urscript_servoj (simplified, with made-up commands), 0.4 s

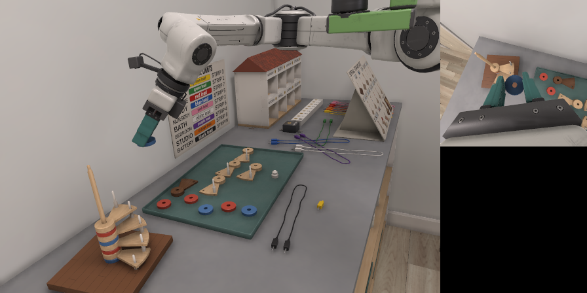R joints 35 91 -84 106 -114 69 46, 861 197 277, 53 28 -80, 47 -88 0, 38. Torso joints 404. Base. Camera 351 672 509, 51 -77 -38, -85 -51 -10
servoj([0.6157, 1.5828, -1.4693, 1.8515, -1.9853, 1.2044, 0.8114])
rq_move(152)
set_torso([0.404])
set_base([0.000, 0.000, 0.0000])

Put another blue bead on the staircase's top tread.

servoj([0.3448, 1.5954, -1.4608, 1.5907, -1.9990, 1.2110, 0.8098])
rq_move(174)
set_base([0.000, 0.000, -0.0001])
